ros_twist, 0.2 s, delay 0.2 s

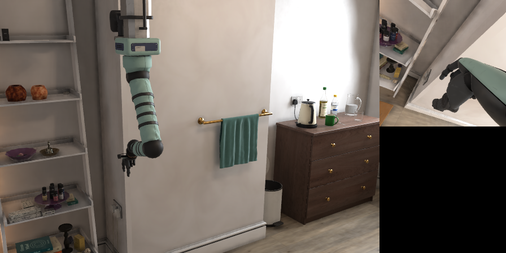R 240 -18 870, 10 -1 -99, 98 -15 10, 33, tips 15 13 124, 23 79 126, 5 43 74, -11 40 66, -27 37 60. Base. Camera -1824 791 1703, 83 -50 -25, -51 -86 1

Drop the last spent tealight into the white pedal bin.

twist: {linear: {x: 0.056, y: 0.039, z: 0.068}, angular: {x: -0.12, y: -0.08, z: 0.28}}
gripper: {position: 0.030}
thumb: {thumb_x: 0.000, thumb_y: 0.018, thumb_z: -0.004}
index: {index_x: -0.002, index_y: -0.021, index_z: -0.003}
middle: {middle_x: 0.000, middle_y: 0.000, middle_z: 0.000}
ring: {ring_x: 0.000, ring_y: 0.000, ring_z: 0.000}
little: {little_x: 0.000, little_y: 0.000, little_z: 0.000}
cmd_vel: {linear: {x: 0.000, y: 0.000}, angular: {z: 0.00}}
